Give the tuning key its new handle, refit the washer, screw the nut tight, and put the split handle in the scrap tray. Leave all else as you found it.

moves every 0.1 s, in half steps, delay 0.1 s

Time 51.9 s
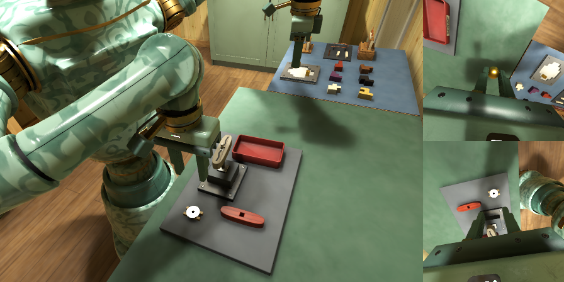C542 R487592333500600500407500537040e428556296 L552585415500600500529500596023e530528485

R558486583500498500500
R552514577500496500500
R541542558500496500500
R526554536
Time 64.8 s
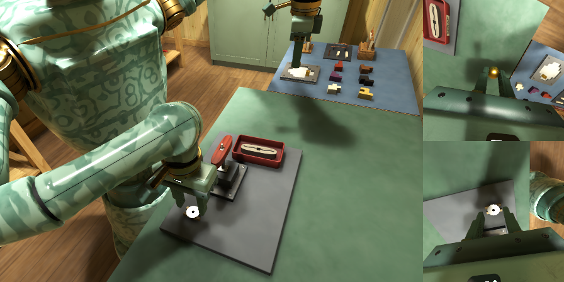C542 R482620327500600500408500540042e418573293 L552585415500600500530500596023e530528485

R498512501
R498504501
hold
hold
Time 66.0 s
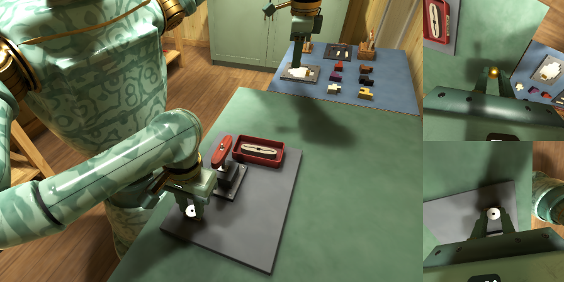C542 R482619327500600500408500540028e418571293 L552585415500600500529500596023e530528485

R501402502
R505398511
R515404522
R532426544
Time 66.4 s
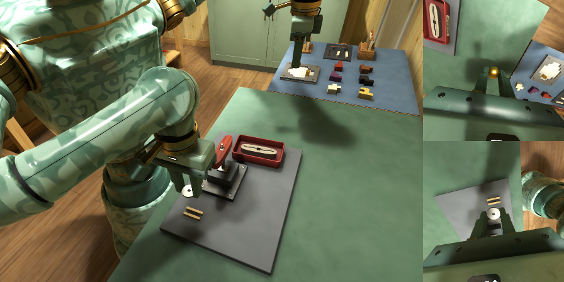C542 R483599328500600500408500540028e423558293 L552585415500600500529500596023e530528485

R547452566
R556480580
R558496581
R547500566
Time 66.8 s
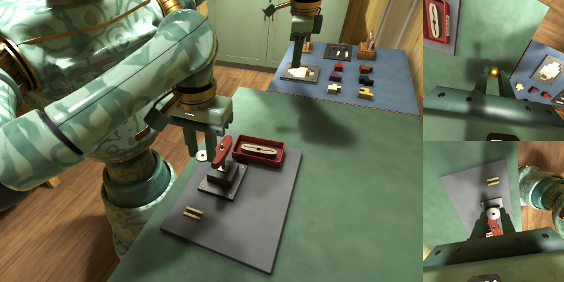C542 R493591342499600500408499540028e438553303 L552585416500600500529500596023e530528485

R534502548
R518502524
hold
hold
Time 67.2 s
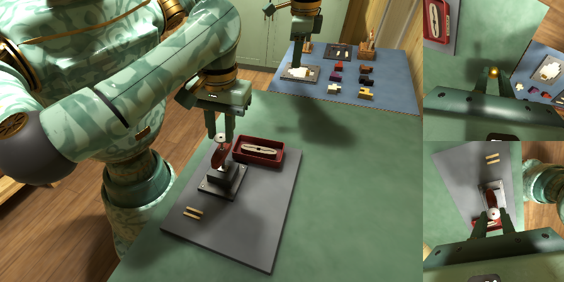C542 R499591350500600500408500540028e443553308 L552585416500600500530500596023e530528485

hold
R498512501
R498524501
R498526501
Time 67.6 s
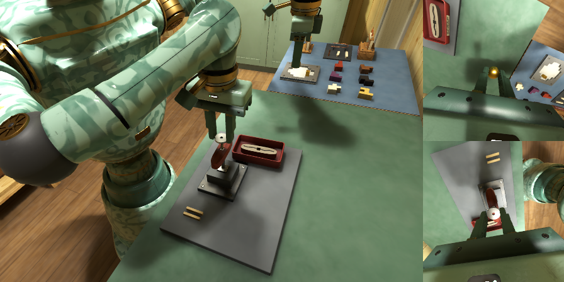C542 R499593350500600500408500540028e443555308 L552585416500600500529500596023e530528485

R500520500
R500516500
R498516501
R498510501
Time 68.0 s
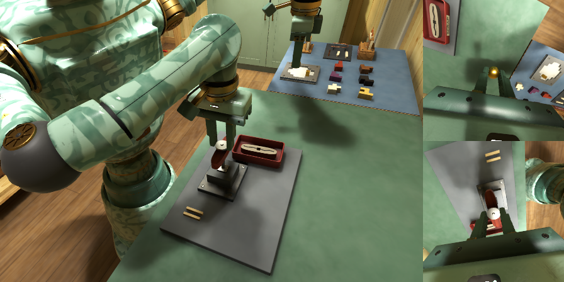C542 R499597350500600500408500540028e443558307 L552585416500600500529500596023e530528485

hold
hold
R500500500500500500516
hold
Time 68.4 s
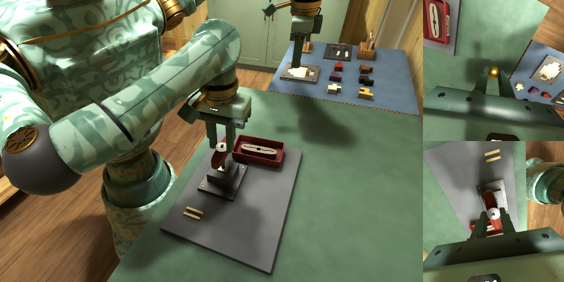C542 R499598350500600500408500540032e443558307 L552585415500600500529500596023e530528485

hold
hold
R495484498
R491458491e496478495
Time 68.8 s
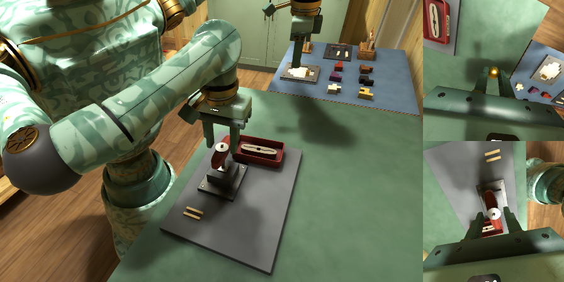C542 R499597350500600500408500540044e443558307 L552585415500600500529500596023e530528485

R477448471e479472479 L488498488500498500500
R456460441e451478457 L471498467500494500500
R440478416e429488443 L453498443502492499500
R433486406 L437498424500492500500
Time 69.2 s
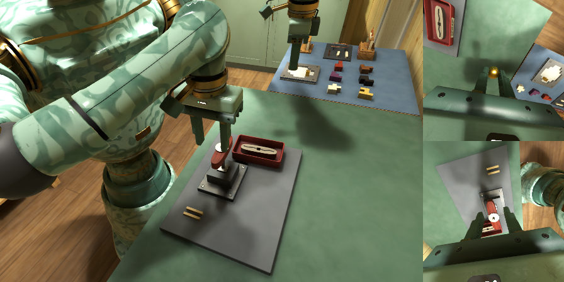C542 R491589339500600500408500540044e433553299 L547585409500600500526500597023e531525479

R432490408 L429500416500492500500
R433488410 L428500415498490501500
R433490410 L428500415498490501500
R432490408 L428500415498490501500
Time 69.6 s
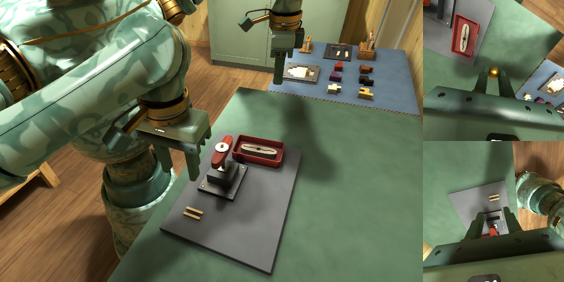C542 R477587319501600500408500540044e414552289 L532585391500600501519499598023e530519463

R433490410 L428500415498490501500
R433490410 L427500413497488499500
R440490420 L428500415498488501500
R454492436 L428500415498490501500
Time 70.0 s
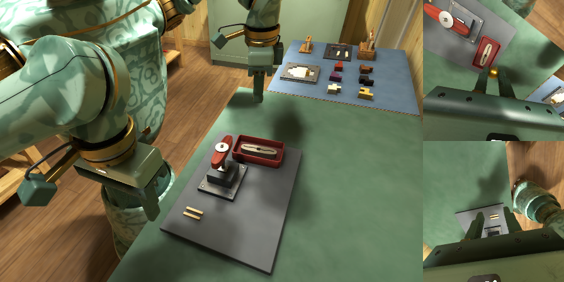C542 R464585301500600501408500540044e396550285 L517586373500600501511499599023e526514443

R472494460 L430500414498490501500
R488496484 L430500414498490501500
L437498424498490501500
L450498442498492501500
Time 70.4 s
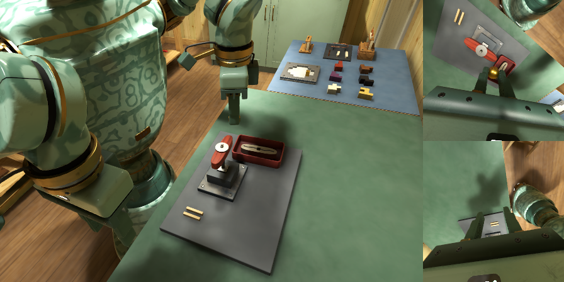C542 R460584295500600500408500540044e391549285 L503586356500600501504499600023e517513425

L468498462
hold
L496498497
hold
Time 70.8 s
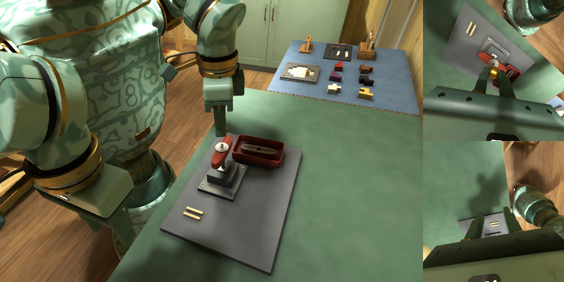C542 R460584295500600500408500540044e391549285 L499586351500600500502500600023e514514420

hold
L500518500
L500538500
L498540501
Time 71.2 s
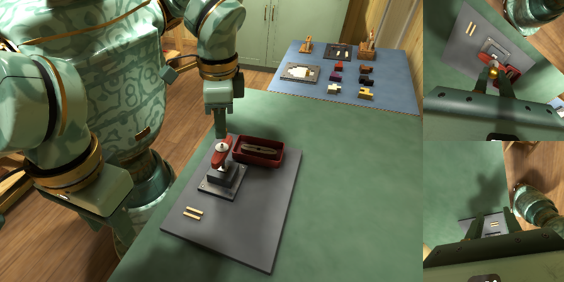C542 R460584296500600500408500540044e391549285 L499589351499600500502500600023e515514419

L498528501
L498518501499500498500
L498514501
L500510500
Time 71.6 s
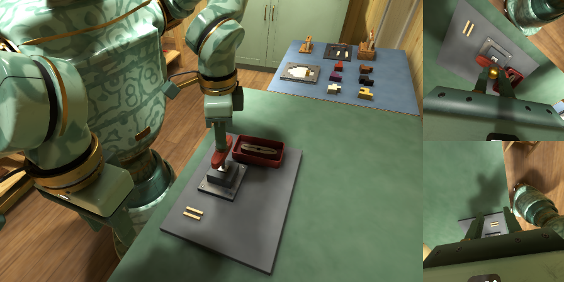C542 R460584296500600500408500540044e391549285 L499595351500600500502500600023e516518418

hold
hold
L501500502500534500500
L501500502500570500500
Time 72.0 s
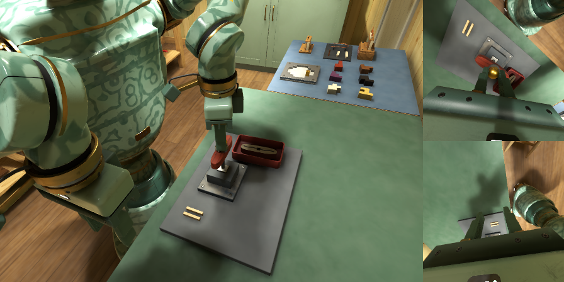C542 R460584296500600500408500540044e391549285 L499595351500600500511500599023e517519418

L500500500500598500500
L498500501500614500500
L498500501500620500500
L498500501500622500500
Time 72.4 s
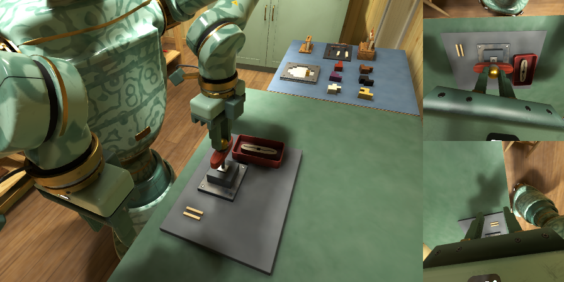C542 R460584296500600500408500540044e391549285 L499595351500600500578500563023e522528418

L500502500500622500500
R498500501 L500502500500622500500
L498502501499622498500
L498502501501624497500
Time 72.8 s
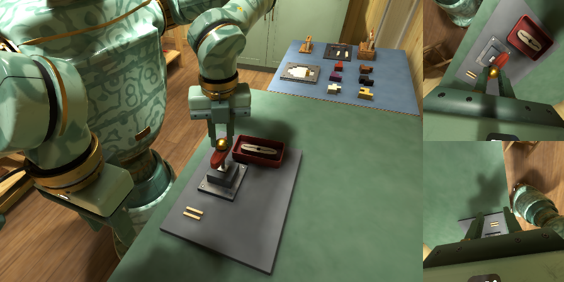C542 R460584296500600500408500540044e391549285 L499595351500600500598500478023e526538418

L498502501502624499500
L500502500502622499500
L498502501500622500500
L498502501500622500500
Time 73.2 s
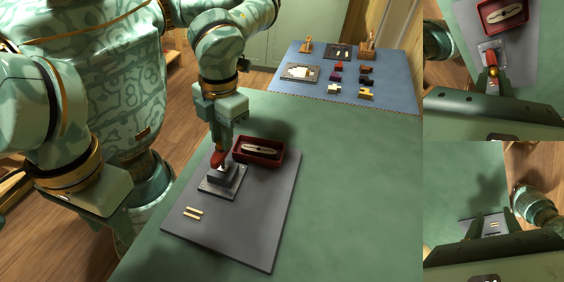C542 R460585296500600500408500540044e391549285 L499595351500600500544500410023e527548417

L498502501500622500500
L497502499502622499500
L497502499500622500500e492554488
L498504501500622500500
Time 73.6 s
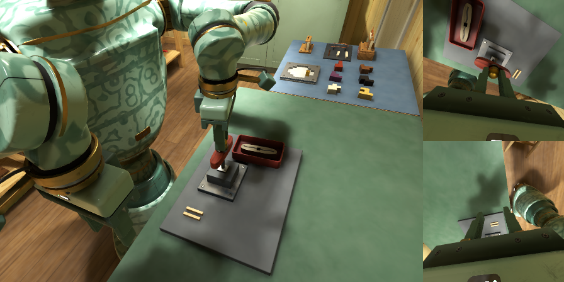C542 R460584296500600500408500540044e391549285 L499595350500600500457500410023e526557415

L498504501500622500500
L498504501500624500500e496520495
L498504501500624500500e497508499
L498504501500622500500e500504500
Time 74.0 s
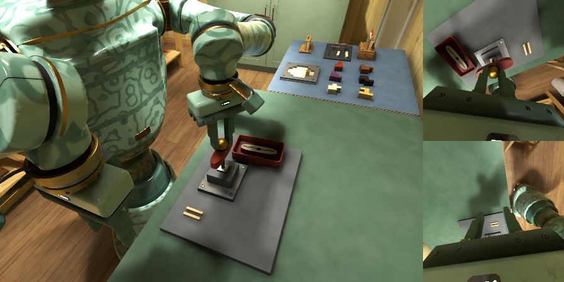C542 R460584296500600500408500540044e391549285 L499595350500600500403500477023e525562414

L498504501500622500500e499502498
L498502501500624500500e500500500
L498504501502622499500
L498504501500614500500
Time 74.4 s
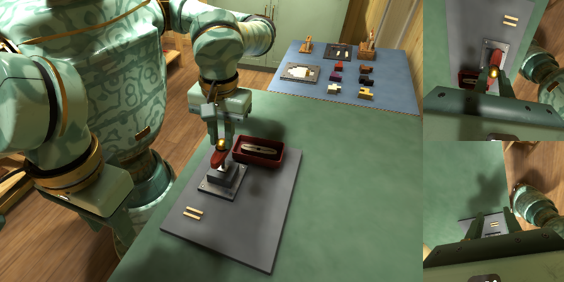C542 R460584296500600500408500540044e391549285 L499595350500600500421500562023e525563414

L498504501500574500500
L498504501500528500500
hold
hold
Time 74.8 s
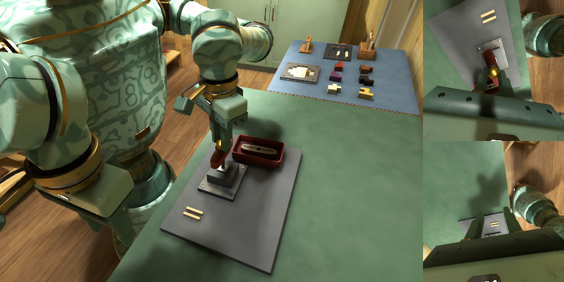C542 R460584296500600500408500540044e391549285 L499595350500600500445500584023e524566413

L500504500500450500511
L500502500500402500500
L498502501500378500500
L498498501500378500500
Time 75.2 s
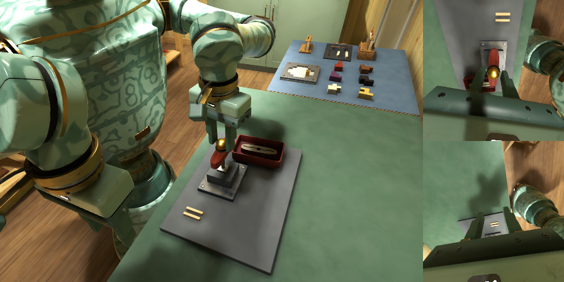C542 R460585295500600500408500540044e391549285 L499596350500600500409500541034e525560415

L498496501498378501500
L501496502498378501500e506458508
L501498502498378501500
L498498501500378500500
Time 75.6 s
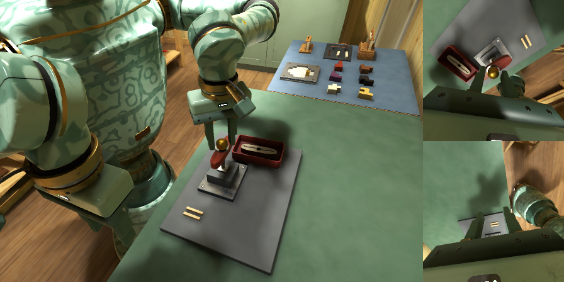C542 R460585296500600500408500540044e391549285 L499596350500600500411500454034e527550417

L498498501500378500500
L498498501498380501500
L501498502498380501500
L501498502500378500500
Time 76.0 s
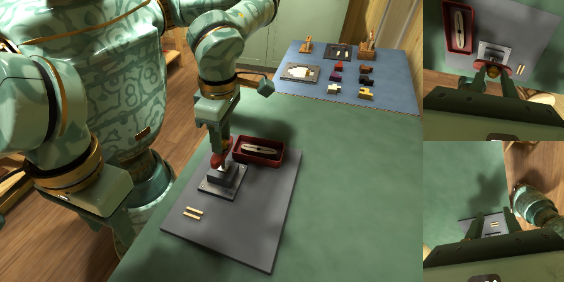C542 R460584296500600500408500540044e391549285 L499596350500600500479500402034e526540418

L498498501500378500500
L498498501498378501500
L498498501498378501500
L498498501499378503500
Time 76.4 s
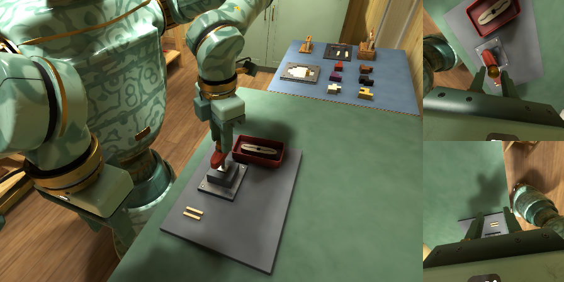C542 R460585296500600500408500540044e391549285 L499596351500600500564500423034e523530418

L498498501499378503500
L498498501498380501500e471450496
L499498503500380500500
L501498502500378500500e474462497
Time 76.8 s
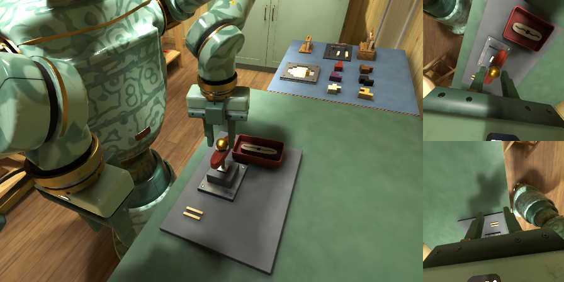C542 R460585296500600500408500540044e391549285 L499596351500600500600500502034e517520418

L500498500499378503500e486480498
L500498500498378501500e496494500
L499500503498378501500e500500500
L499500503498386501500e503502501
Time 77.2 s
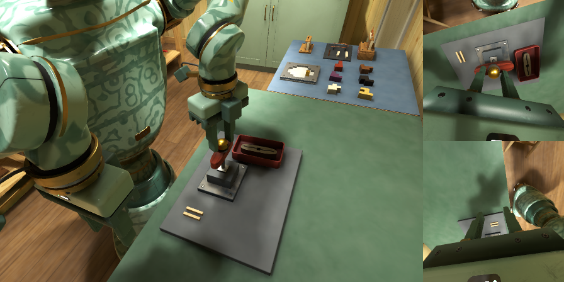C542 R460585296500600500408500540044e391549285 L499596351500600500569500572034e515518417

L499498503499426503500
hold
L500500500500496500500
hold
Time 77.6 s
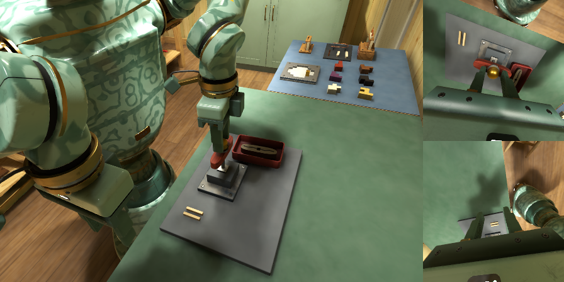C542 R460585296500600500408500540044e391549285 L499596351500600500532500595034e515517418

hold
L498498501500504500477
L498498501500516500500
L498498501500552500500
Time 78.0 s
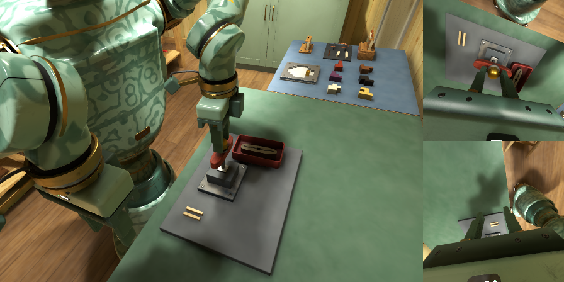C542 R460584296500600500408500540044e391549285 L499596351500600500537500593022e516518418

L500500500502588499500
L500500500502610499500
L501500502500620500500
L501500502500622500500
